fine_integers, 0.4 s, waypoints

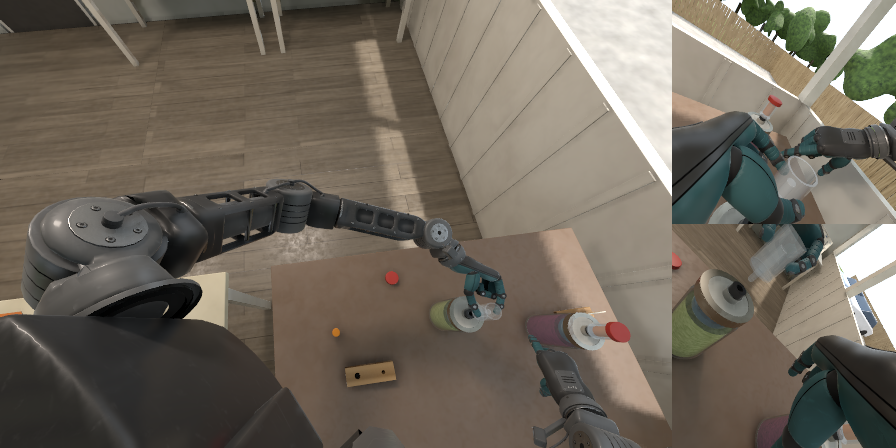R 520 -333 218, 27 -21 -94, 64 77 1, 72, tips 15 -12 123, 15 106 123, 7 43 74, -10 41 66. L 496 -157 275, -48 -81 -35, -86 51 -1, 19, tips 17 -23 124, 17 -69 125, 7 -45 62, -10 -43 56. Base. Head 52 69. Camera 195 44 921, 22 28 -93, 78 -62 0
52042,-33254,21846,9558,26385,-1480,7178,1506,-1233,12293,1503,10569,12330,658,4321,7388,-985,4060,6590,49581,-15663,27492,9765,-17325,6868,1922,1690,-2256,12436,1667,-6889,12533,669,-4468,6233,-985,-4301,5609,0,0,0,9011,12016

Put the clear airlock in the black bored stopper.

52031,-33243,21844,9557,26384,-1476,7237,1589,-1211,12252,1487,10589,12342,659,4317,7364,-988,4079,6528,49435,-15750,25192,9717,-17297,6938,391,1933,-4979,11619,1932,-4279,11617,667,-4470,6224,-983,-4260,5608,-5,14,-1,8886,11990
